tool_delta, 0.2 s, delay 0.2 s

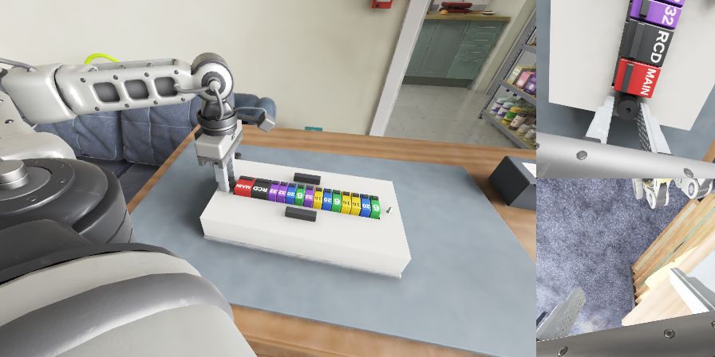R 430 111 -183, 0 100 0, -66 0 75, 110. L -87 325 383, 1 100 -1, -22 -1 -97, 30. Base. Head 49 40. Camera 411, 0 64 77, 100 0 0

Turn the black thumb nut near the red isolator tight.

R500501500 L503503500501500500499 B500500500 E500500
